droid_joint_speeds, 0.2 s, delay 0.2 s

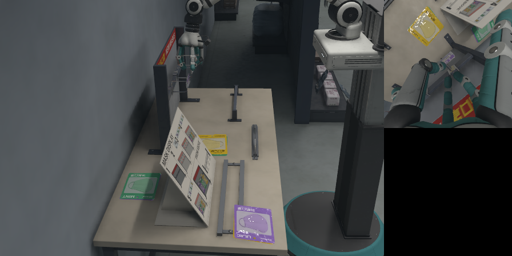R joints -7 44 76 17 51 3, 737 137 370, 14 24 -96, 99 -12 11, 24, tips 0 -20 147, 111 -36 131, 12 16 147, -12 16 147, -113 -36 130. Torso joints 936. Base. Camera 588 1931 1057, 7 -87 -48, -100 -6 -5

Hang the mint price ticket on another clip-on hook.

[0.00, -0.01, 0.01, 0.00, 0.00, 0.00, 0.85, 0.000, 0.000, 0.000, 0.000, 0.000, 0.000, 0.000, 0.000, 0.000, 0.000, 0.000, 0.000, 0.000, 0.000, 0.000, 0.000, 0.000, 0.000, 0.00]
